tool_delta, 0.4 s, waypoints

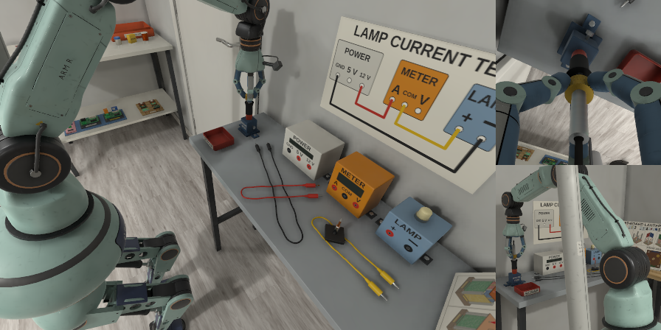R 10 374 748, 0 100 1, -85 0 -53, 20, tips 0 -17 147, 16 9 146, -16 10 146. Base. Camera 1317, 1 68 73, 100 -1 0

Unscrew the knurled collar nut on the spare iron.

R500500500500500500501t500498500i502501500m498502500
